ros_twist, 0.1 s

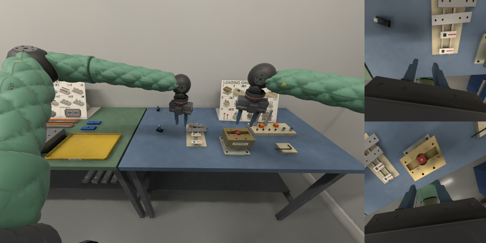R 657 -157 212, 0 0 -100, -9 -100 0, 48. L 664 146 157, 0 0 -100, -8 -100 0, 37. Base. Camera 149 19 545, 79 19 -58, 23 -97 0

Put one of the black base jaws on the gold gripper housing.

right_twist: {linear: {x: 0.016, y: -0.021, z: 0.021}, angular: {x: 0.00, y: 0.00, z: 0.00}}
right_gripper: {position: 0.018}
left_twist: {linear: {x: 0.021, y: 0.025, z: 0.013}, angular: {x: 0.00, y: 0.00, z: 0.00}}
left_gripper: {position: 0.030}
cmd_vel: {linear: {x: 0.001, y: -0.003}, angular: {z: 0.00}}
